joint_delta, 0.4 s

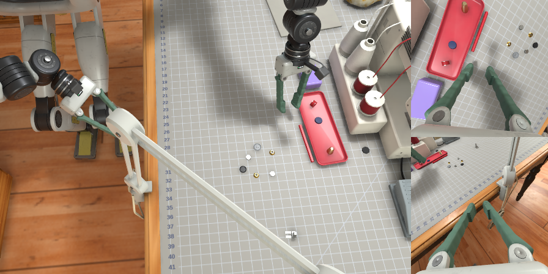R joints 104 -5 -105 115 -26 -68 -74, 389 243 68, 47 69 -55, 83 -56 0, 19. L joints 121 115 -96 107 -60 2 -79, 347 725 59, 35 0 -94, 31 -94 11, 32. Torso joints 308. Camera 883 439 979, -44 4 -90, 8 100 0

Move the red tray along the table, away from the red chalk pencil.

R498501505501492499501500 L378355637263316533576500 T498
